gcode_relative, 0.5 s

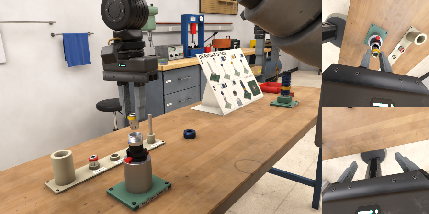R 330 -121 1072, 0 0 -100, 0 -100 0, 110. L 454 307 993, 0 0 -100, 98 21 0, 25. Base. Camera 46 660 1154, 65 -71 -27, -74 -67 -4

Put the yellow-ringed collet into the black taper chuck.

T2 G91 G1 X-0.3 Y-0.3 Z-3.6 A0.0 B0.0 C0.0 S15.2
